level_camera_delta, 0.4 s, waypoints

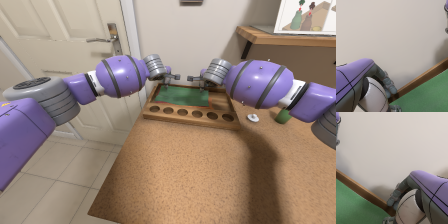R 169 307 528, 6 94 34, 16 -34 92, 22, tips 15 28 125, 21 65 126, 4 65 125, -13 66 121. L -4 307 559, 6 94 33, -16 34 -93, 22, tips 15 -28 124, 21 -65 125, 4 -66 125, -12 -66 122. Base. Head 8 42. Camera 361, 0 67 74, 100 0 0

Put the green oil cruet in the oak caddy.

R501492507503500499503t500498500i500501500m500502500r500501500 L500492507504500500503t500502500i500498500m500499500r500498500 B500500500
